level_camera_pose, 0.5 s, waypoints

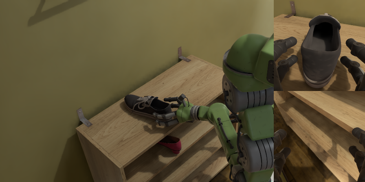R 275 1196 1139, -88 47 2, 2 0 100, 112, tips 18 -64 146, 18 64 147, -18 64 147, -18 -64 147. L -23 956 1066, -83 25 49, 51 0 86, 83, tips 18 53 146, 18 -46 146, -18 -49 146, -18 49 146. Camera 1620, -8 61 78, 99 14 0
R569799535412547502502500600112t500500500i500500500m500500500r500500500 L494739516417525549551500586083t500500500i500500500m500500500r500500500

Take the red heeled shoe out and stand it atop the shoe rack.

L511727505416525549551500586104t500508500i500486500m500488500r500512500
